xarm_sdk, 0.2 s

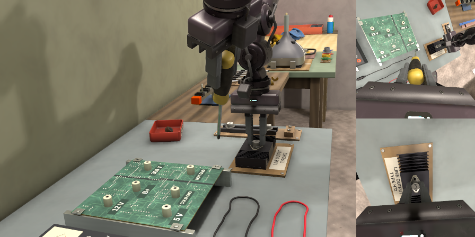R 440 -75 48, 0 0 -100, 98 -18 0, 18. L 485 219 274, 13 -49 -86, -58 -74 33, 30. Base. Camera 421 832 397, 21 -93 -30, -98 -20 -8
right.set_servo_cartesian([439.6, -75.3, 48.5, 180.0, 0.0, 79.9])
right.set_gripper_position(140)
left.set_servo_cartesian([485.0, 219.0, 274.2, 159.1, -22.2, -29.7])
left.set_gripper_position(234)
base.move(0.0, 0.0, 0.0)

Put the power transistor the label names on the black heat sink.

right.set_servo_cartesian([439.7, -75.3, 42.0, 179.9, -0.1, 79.9])
right.set_gripper_position(4)
left.set_servo_cartesian([485.0, 219.1, 274.5, 159.1, -22.3, -29.7])
left.set_gripper_position(2)
base.move(0.1, 0.0, 0.0)
